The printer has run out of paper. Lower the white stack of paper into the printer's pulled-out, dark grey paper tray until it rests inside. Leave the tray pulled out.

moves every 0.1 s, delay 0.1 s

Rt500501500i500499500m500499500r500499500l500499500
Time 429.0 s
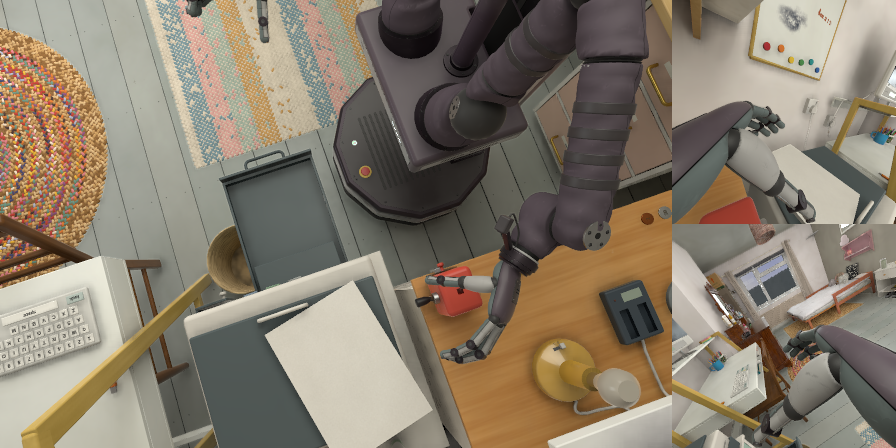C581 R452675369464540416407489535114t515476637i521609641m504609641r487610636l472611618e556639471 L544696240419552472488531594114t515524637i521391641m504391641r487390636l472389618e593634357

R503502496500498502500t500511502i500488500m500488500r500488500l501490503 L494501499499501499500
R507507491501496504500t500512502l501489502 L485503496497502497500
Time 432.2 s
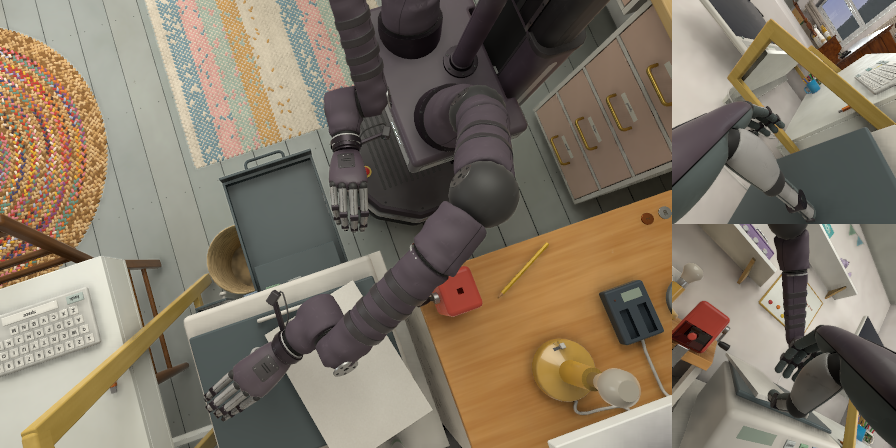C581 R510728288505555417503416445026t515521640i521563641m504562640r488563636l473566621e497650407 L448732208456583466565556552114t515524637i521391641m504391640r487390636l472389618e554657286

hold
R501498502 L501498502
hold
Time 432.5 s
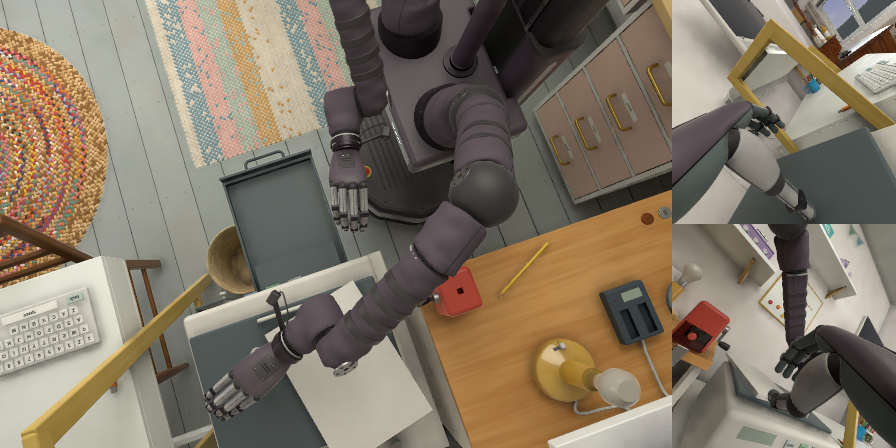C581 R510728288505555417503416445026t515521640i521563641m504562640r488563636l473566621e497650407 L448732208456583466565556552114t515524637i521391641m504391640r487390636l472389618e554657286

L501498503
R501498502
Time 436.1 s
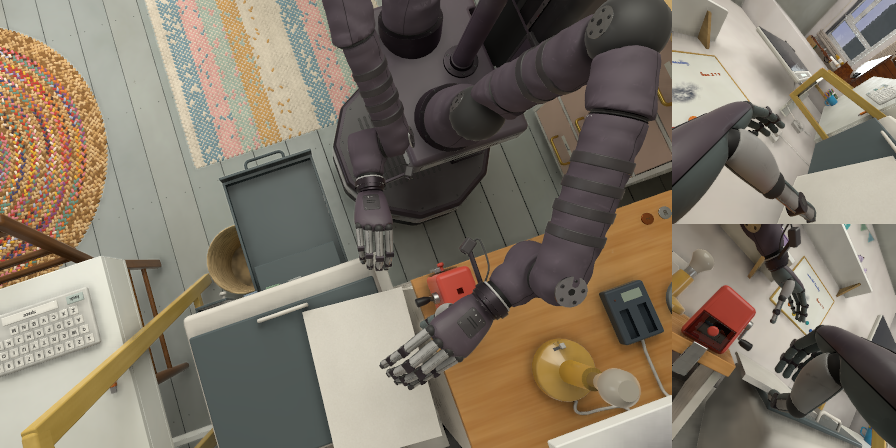C581 R524738266505554416503416446026t515521640i521563641m504562640r488563636l473566621e501663384 L536695229447574459559567544114t515525637i521391641m504391640r487390636l472389618e600635342

R507515478 L565475516498501503500e504502525
R504513482 L556478514499501503500
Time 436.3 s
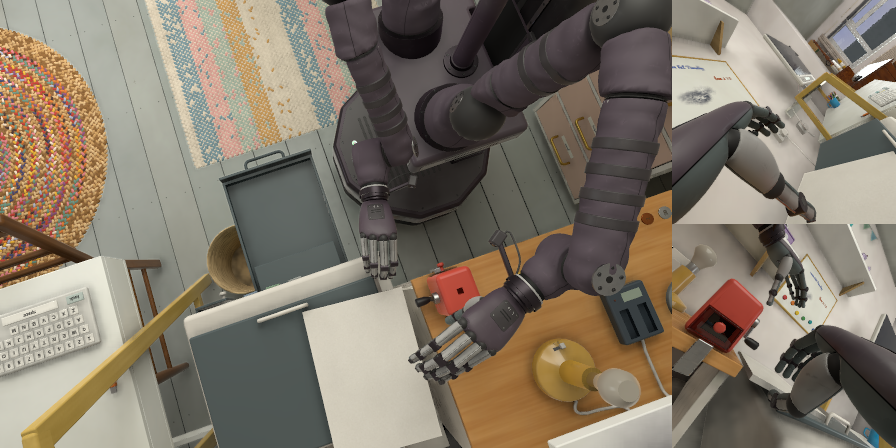C581 R526740261505554416504416446026t515521640i521563641m504562640r488563636l473566621e502666380 L546691232445572458558569543114t515525637i521391641m504391640r487390636l472389618e601635347

R502510486 L544483511499501502500
R501506492 L528488507
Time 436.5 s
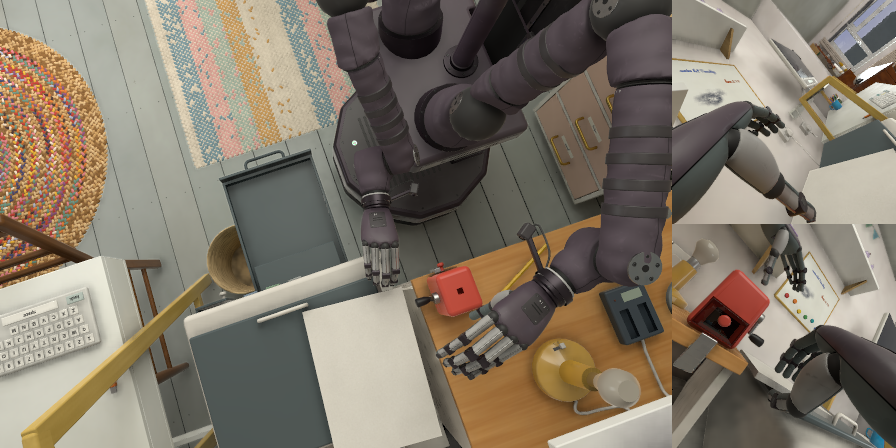C581 R527743258505554416504416446026t515521640i521563641m504562640r488563636l473566621e502668377 L555687234444571458557570542114t515525637i521391641m504391640r487390636l472389618e601636349

L514494504
hold
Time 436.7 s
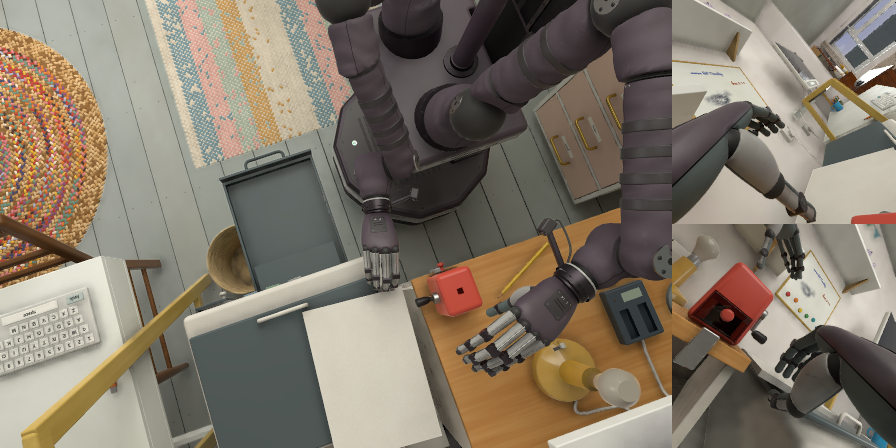C581 R527744257505554416504416446026t515521640i521563641m504562640r488563636l473566621e503669377 L559686234443571458557571542114t515525637i521391641m504391640r487390636l472389618e602636350

hold
hold
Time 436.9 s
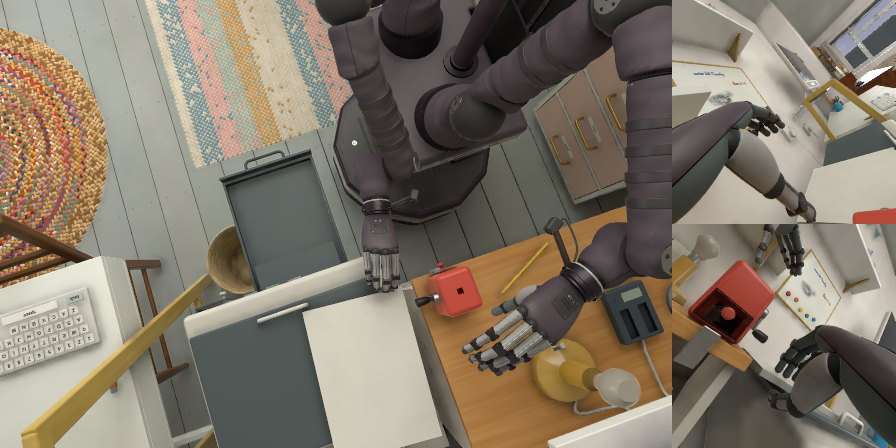C581 R527744257505554416504416446026t515521640i521563641m504562640r488563636l473566621e503669377 L561686235443571458557571542114t515525637i521391641m504391640r487390636l472389618e602636350

hold
hold
